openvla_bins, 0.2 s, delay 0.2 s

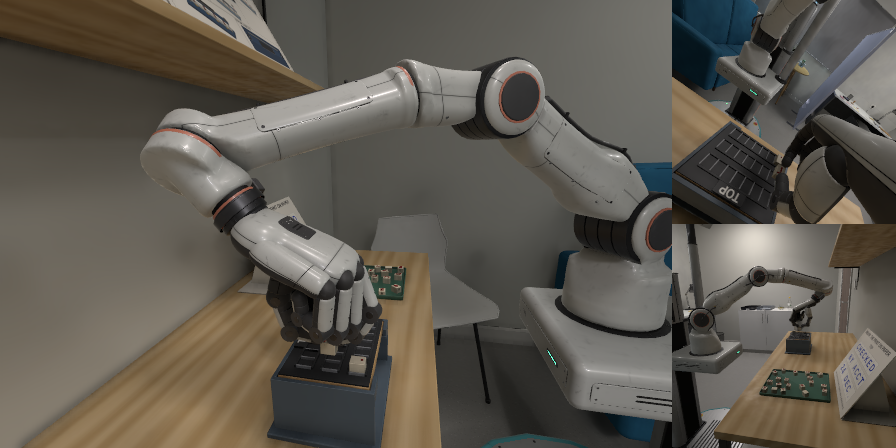R -10 159 431, 10 97 23, 97 -4 -25, 4, tips 25 48 155, 26 83 157, 9 64 92, -14 60 82, -31 58 74. Base. Camera 379, -3 -97 -24

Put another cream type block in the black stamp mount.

129 132 129 132 127 127 0 128 128 128 128 128 128 128 128 128 128 128 128 128 128 128 128 128 128
